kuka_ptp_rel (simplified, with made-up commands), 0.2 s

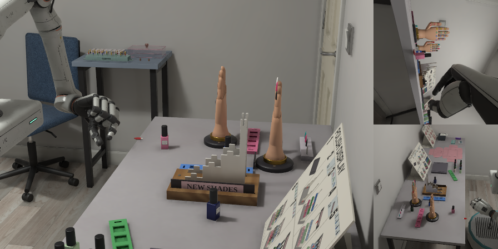R joints -81 64 101 -99 119 80, 337 268 52, 30 -85 -43, 84 3 54, 5, tips 21 47 177, 22 85 178, 9 62 106, -14 57 94, -30 55 85. Torso joints 586. Base. Camera 857 -1181 627, -16 93 -33, 99 17 -1

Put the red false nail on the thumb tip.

PTP_REL {A1 -1.82, A2 1.97, A3 -1.17, A4 -6.91, A5 3.21, A6 9.23}
